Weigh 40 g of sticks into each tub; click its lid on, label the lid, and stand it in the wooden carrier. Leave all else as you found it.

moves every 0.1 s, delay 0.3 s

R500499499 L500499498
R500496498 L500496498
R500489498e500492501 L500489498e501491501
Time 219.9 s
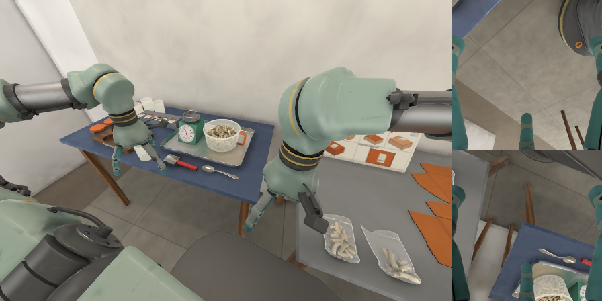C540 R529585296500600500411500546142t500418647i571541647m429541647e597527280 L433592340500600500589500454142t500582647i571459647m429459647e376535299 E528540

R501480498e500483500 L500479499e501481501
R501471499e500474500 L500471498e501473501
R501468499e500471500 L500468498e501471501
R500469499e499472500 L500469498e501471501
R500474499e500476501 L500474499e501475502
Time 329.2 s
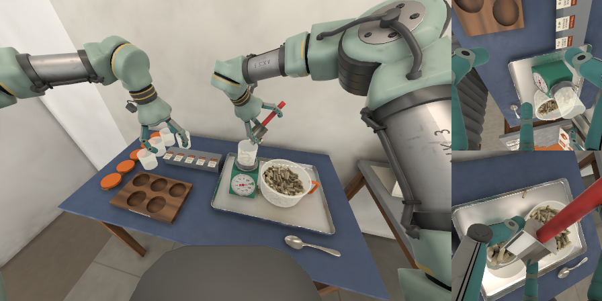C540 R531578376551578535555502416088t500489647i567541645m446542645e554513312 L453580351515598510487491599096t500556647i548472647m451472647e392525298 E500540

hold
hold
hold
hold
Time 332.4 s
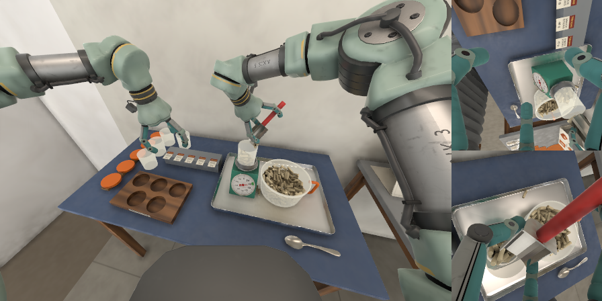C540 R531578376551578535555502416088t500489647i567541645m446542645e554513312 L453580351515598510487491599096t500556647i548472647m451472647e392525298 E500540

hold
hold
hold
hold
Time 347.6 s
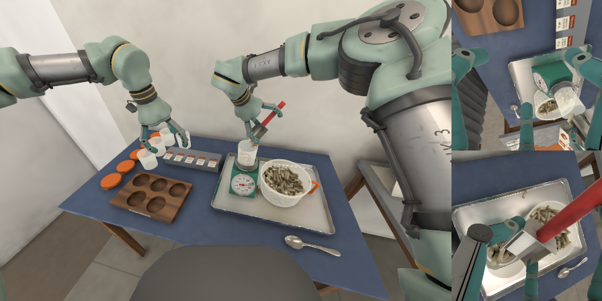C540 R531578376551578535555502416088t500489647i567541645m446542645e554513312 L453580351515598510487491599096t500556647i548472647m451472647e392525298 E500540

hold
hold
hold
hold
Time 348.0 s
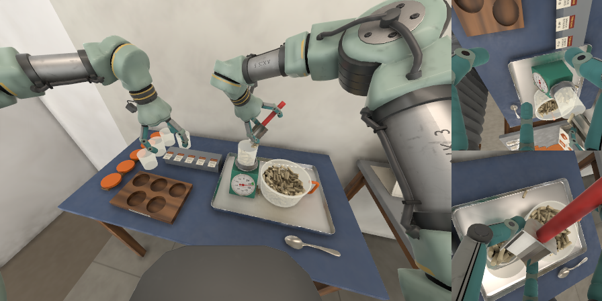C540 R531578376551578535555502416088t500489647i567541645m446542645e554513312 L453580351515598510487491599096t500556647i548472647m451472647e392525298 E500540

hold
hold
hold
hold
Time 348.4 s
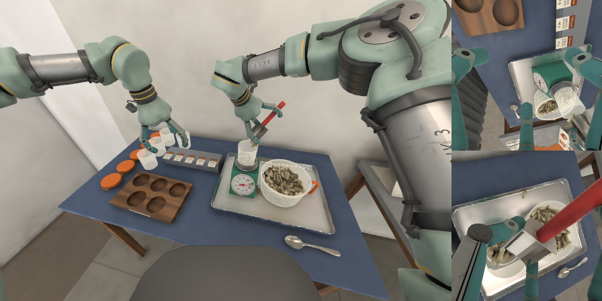C540 R531578376551578535555502416088t500489647i567541645m446542645e554513312 L453580351515598510487491599096t500556647i548472647m451472647e392525298 E500540

hold
hold
hold
hold
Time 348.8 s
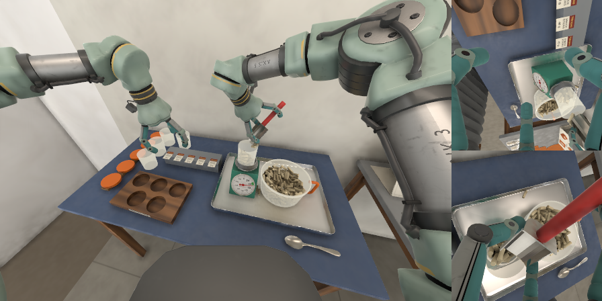C540 R531578376551578535555502416088t500489647i567541645m446542645e554513312 L453580351515598510487491599096t500556647i548472647m451472647e392525298 E500540

hold
hold
hold
hold
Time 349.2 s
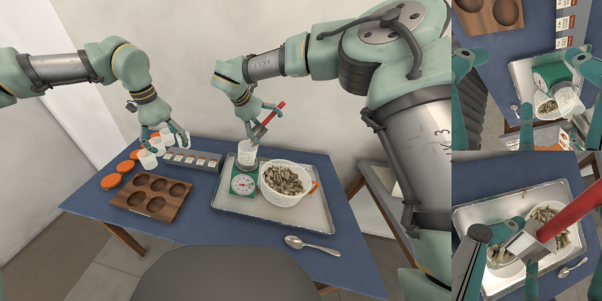C540 R531578376551578535555502416088t500489647i567541645m446542645e554513312 L453580351515598510487491599096t500556647i548472647m451472647e392525298 E500540

hold
hold
hold
hold
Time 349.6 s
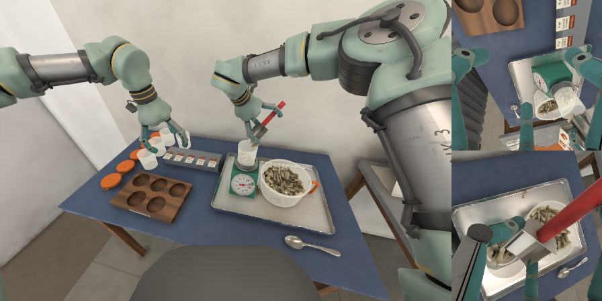C540 R531578376551578535555502416088t500489647i567541645m446542645e554513312 L453580351515598510487491599096t500556647i548472647m451472647e392525298 E500540

hold
hold
hold
hold
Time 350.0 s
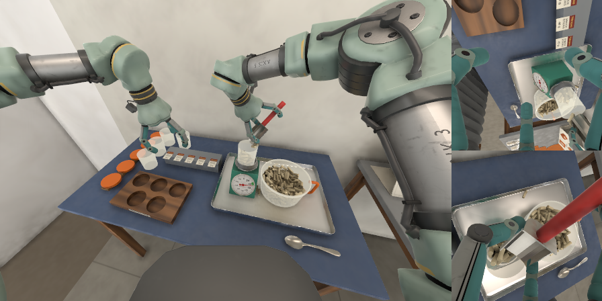C540 R531578376551578535555502416088t500489647i567541645m446542645e554513312 L453580351515598510487491599096t500556647i548472647m451472647e392525298 E500540

R500497501
R498496503
R496495504
R495495504
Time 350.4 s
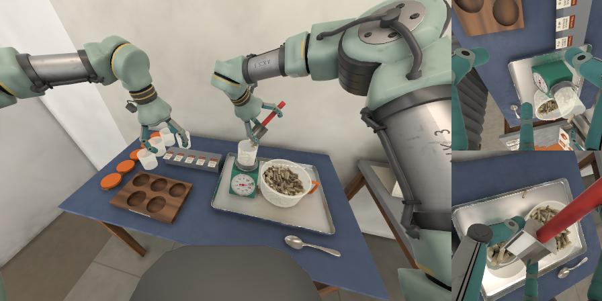C540 R531578376551578535555502416088t500489647i567541645m446542645e554513312 L453580351515598510487491599096t500556647i548472647m451472647e392525298 E500540

R496494505
R496494505
hold
hold
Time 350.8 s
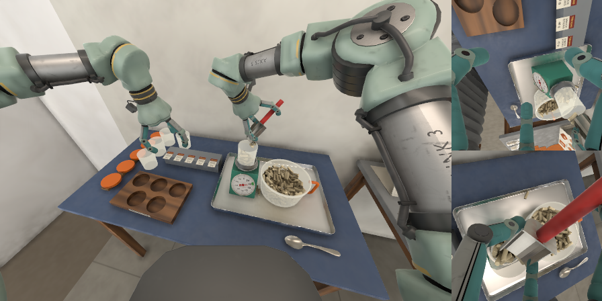C540 R529577378551578535555502416088t500489647i567541645m446542645e552513312 L453580351515598510487491599096t500556647i548472647m451472647e392525298 E500540

hold
hold
hold
hold
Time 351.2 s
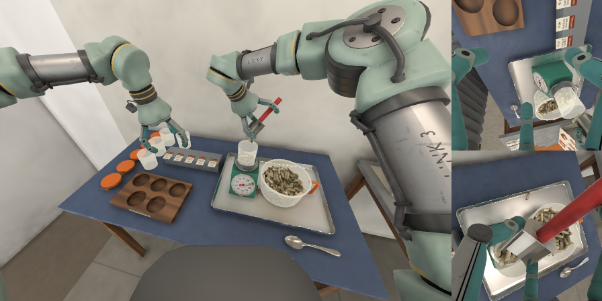C540 R528576379551578535555502416088t500489647i567541645m446542645e550514312 L453580351515598510487491599096t500556647i548472647m451472647e392525298 E500540

hold
hold
hold
hold
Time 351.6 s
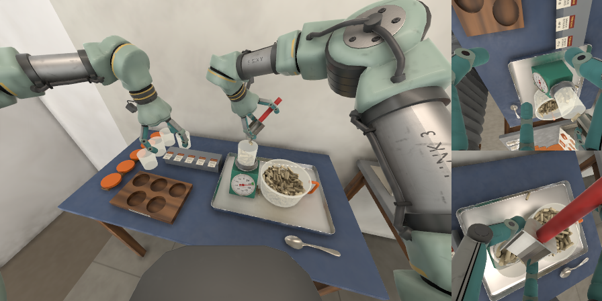C540 R528576379551578535555502416088t500489647i567541645m446542645e549514312 L453580351515598510487491599096t500556647i548472647m451472647e392524298 E500540

hold
hold
hold
hold
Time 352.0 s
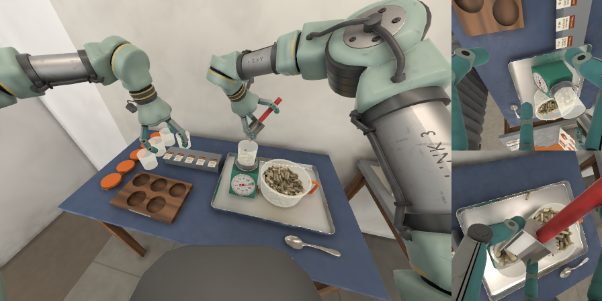C540 R528576379551578535555502416088t500489647i567541645m446542645e550514312 L453580351515598510487491599096t500556647i548472647m451472647e392525298 E500540

hold
hold
R502484498
R507473497
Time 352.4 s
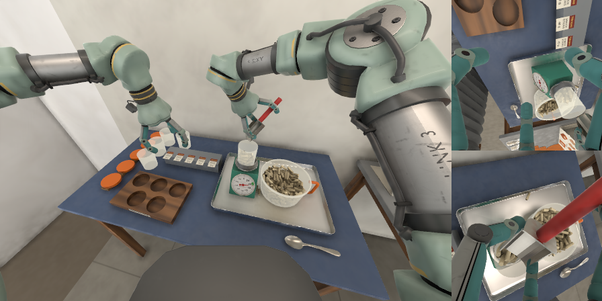C540 R528576379551578535555502416088t500489647i567541645m446542645e550514312 L453580351515598510487491599096t500556647i548472647m451472647e392525298 E500540

R523479493499500502500
R542500489498501503500 L501498498
R556522486498501505500
R559533486498501505500
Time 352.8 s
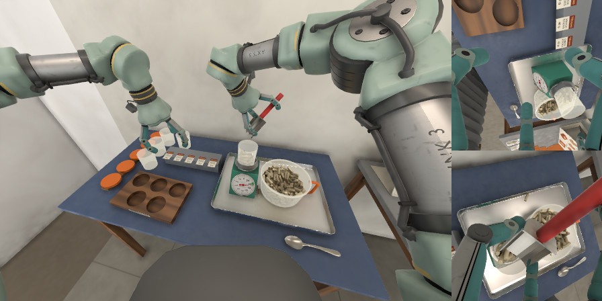C540 R528572379551578535555502416088t500489647i567541645m446542645e550512310 L453580351515598510487491599096t500556647i548472647m451472647e392524298 E500540

R558538485498501506500
R556538485498501505500
R555538484498502505500
R555538484498502505500
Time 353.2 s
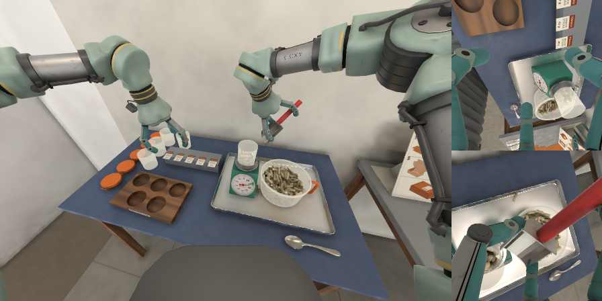C540 R546578375547582533554503416088t500489647i567541645m446542645e566511309 L453580351515598511487491599096t500556647i548472647m451472647e392524298 E500540

R555538484498502505500
R555537486498501505500e553530488
R550534487498501505500e549533487
R542529489
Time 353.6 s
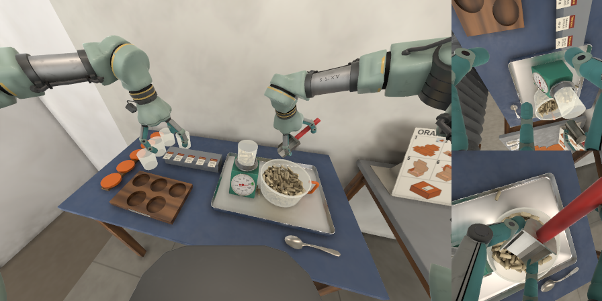C540 R565592370543585530552504415088t500489647i567541645m446542645e587517307 L453580351515598510487491599096t500556647i548472647m451472647e392525298 E500540

R528524493499500502500
R516521497500500501500
R508523500
R508524502
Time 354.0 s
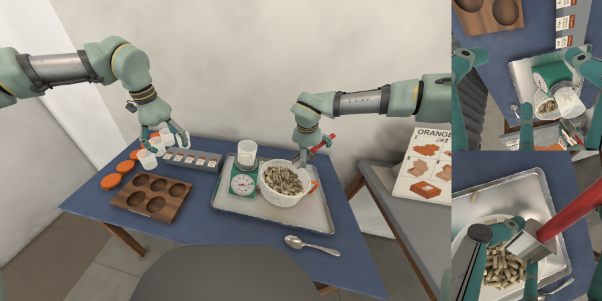C540 R581603366538588528551505414088t500489647i567541645m446542645e603527302 L453580351515598510487491599096t500556647i548472647m451472647e391524298 E500540

R511519503
R514511503
R515501503
R514495503
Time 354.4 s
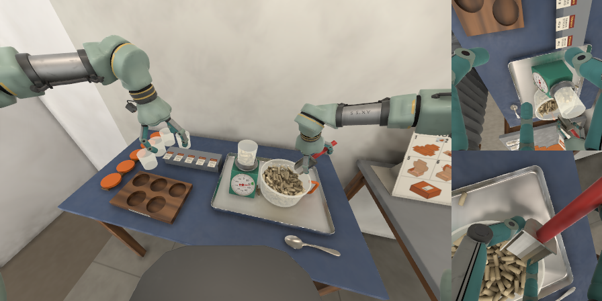C540 R585612367538588528551505414088t500489647i567541645m446542645e608532302 L453580351515598511487491599096t500556647i548472647m451472647e392524298 E500540

R511492503
R510491503
R510492503
R510492502
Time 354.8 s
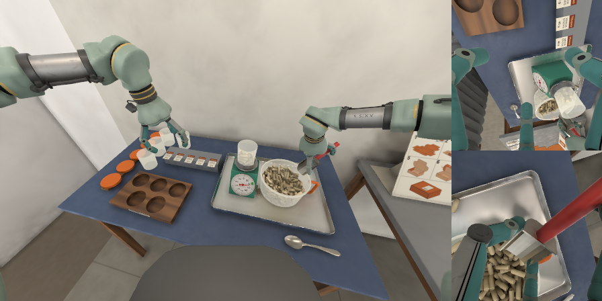C540 R589613368538588528551505414088t500489647i567541645m446542645e610534301 L453580351515598510487491599096t500556647i548472647m451472647e392524298 E500540

R509492502
R509491502
R506490501
R502488499e501501500
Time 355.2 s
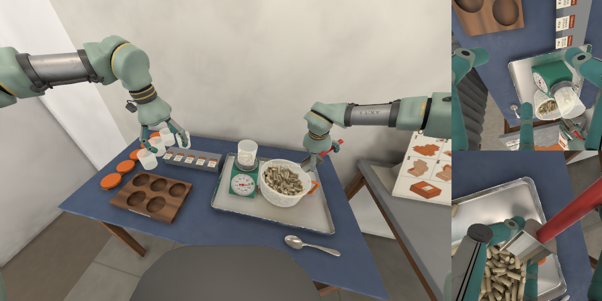C540 R593611369538588528551505414088t500489647i567541645m446542645e611534300 L453580351515598510487491599096t500556647i548472647m451472647e392524298 E500540

R492485496e499501502
R482483493
R473481490
R470480489
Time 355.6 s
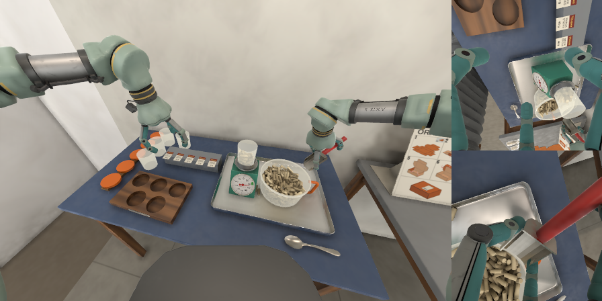C540 R595608370538588528551506414088t500489647i567541645m446542645e612533299 L453580351515598510487491599096t500556647i548472647m451472647e392525298 E500540

R470481489
R475484491
R484490494
hold
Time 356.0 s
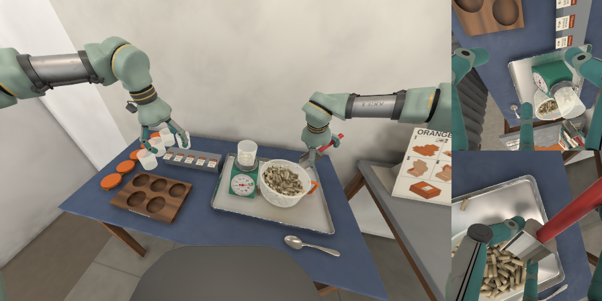C540 R586602367538588528551506414088t500489647i567541645m446542645e610531299 L453580351515598510487491599096t500556647i548472647m451472647e392525298 E500540

R498498498
hold
hold
hold
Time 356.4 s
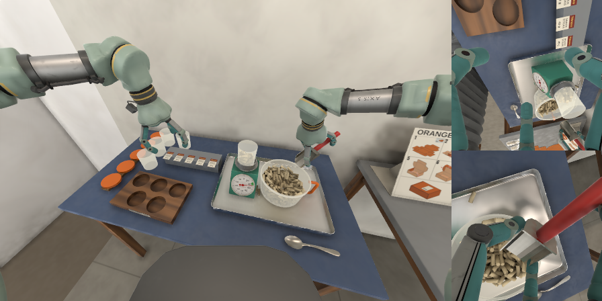C540 R581599365538588528551506414088t500489647i567541645m446542645e607528300 L453580351515598510487491599096t500556647i548472647m451472647e392525298 E500540

hold
hold
R499498499
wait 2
R506491488500504501500 L509493501500502501500
R513483476500509502500 L519489503501505502500
R521474463500515504500 L536490506504513505500
R527470455500518505500 L548496507507521509500
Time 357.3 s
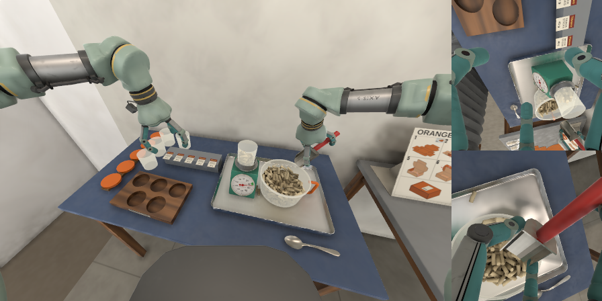C540 R581599365538588528551505414088t500489647i567541645m446542645e607528300 L453580351515598510487491599096t500556647i548472647m451472647e392525298 E500540

R529467451500520506500 L559503510509527511500
R530466449500521506500 L565507512509529512500
R529465449500521506500 L568509513509529512500
R529465449500521505500 L568508513509529512500
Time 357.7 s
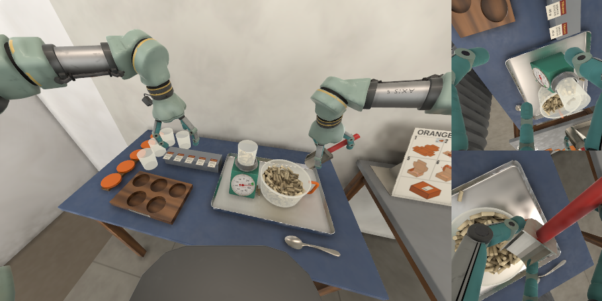C540 R588591353538590522536508407088t500489647i567541645m446542645e613524293 L465578354510599513504486599096t500556647i548472647m451472647e401521302 E500540

R528465449499521505500 L568508513509529512500
R528466450499520505500e523503460 L567508512509529512500
R525469455499518505500e520507465 L568508512509529512500
R521474462500515504500e517510472 L566508512509528511500
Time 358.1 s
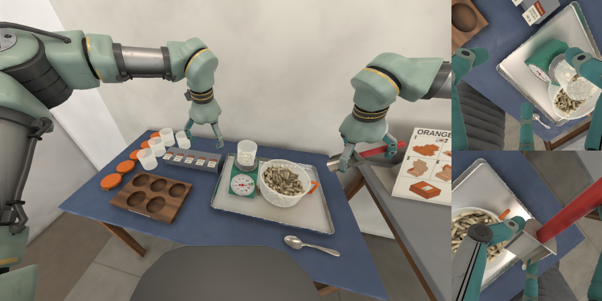C540 R598580336535593514512510401088t500489647i567541645m446542645e623521278 L487581359501598521540480590096t500556647i548472647m451472647e422518311 E500540

R512482475500510502500e509506485 L560507511509525510500
L548506509507521508500
L530503505505514505500
R498498499 L513501502
